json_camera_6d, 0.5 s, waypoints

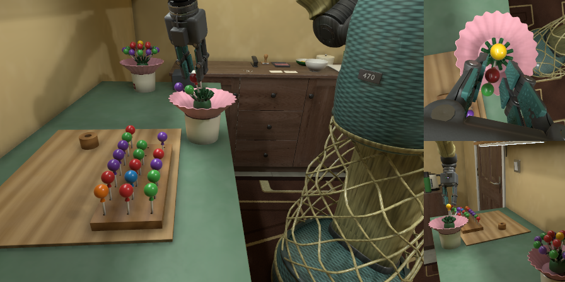R -45 -187 698, 10 65 75, 92 22 -31, 29. Camera 380, 2 -89 -46
{"arm": {"position": [-0.045, -0.187, 0.698], "rotation": [0.370, -0.729, 0.576, 0.923, 0.220, -0.315], "gripper": 0.029}}

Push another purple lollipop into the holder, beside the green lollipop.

{"arm": {"position": [-0.072, -0.173, 0.655], "rotation": [0.254, -0.656, 0.710, 0.967, 0.160, -0.198], "gripper": 0.029}}
